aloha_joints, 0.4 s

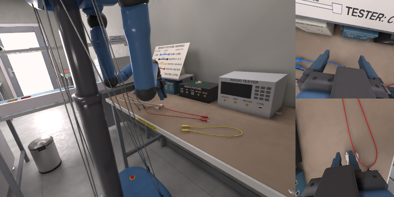R joints -46 -2 113 -16 -113 117, 341 -24 76, 14 -22 -97, -97 -24 -9, 26. L joints 1 -4 123 1 -95 -1, 477 221 133, 41 0 -91, 0 -100 0, 94. Torso joints 777. Base. Camera -252 -743 403, 52 79 -33, 81 -57 -11
[0.017, -0.074, 2.150, 0.009, -1.657, -0.018, 1.00, -0.805, -0.043, 1.966, -0.275, -1.971, 2.041, 0.28, 0.777, 0.000, 0.000, 0.000]

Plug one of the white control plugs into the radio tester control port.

[0.017, -0.074, 2.150, 0.009, -1.657, -0.018, 1.00, -0.873, 0.030, 1.835, -0.260, -1.971, 2.134, 0.25, 0.777, 0.000, 0.000, 0.000]
